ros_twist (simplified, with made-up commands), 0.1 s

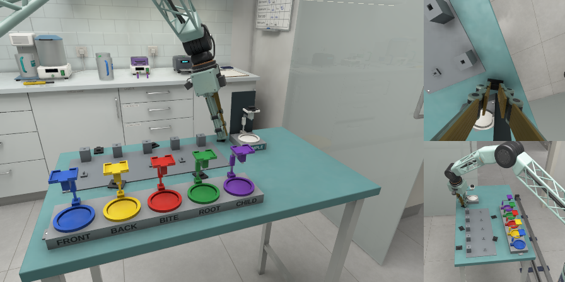R 705 -721 31, -16 -24 -96, 85 -53 -1, 21. Base. Camera -153 -353 411, 85 -33 -41, -35 -94 2

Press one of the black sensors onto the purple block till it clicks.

twist: {linear: {x: -0.073, y: 0.078, z: 0.142}, angular: {x: 0.01, y: -0.01, z: -0.26}}
gripper: {position: 0.013}
cmd_vel: {linear: {x: 0.000, y: 0.000}, angular: {z: 0.00}}
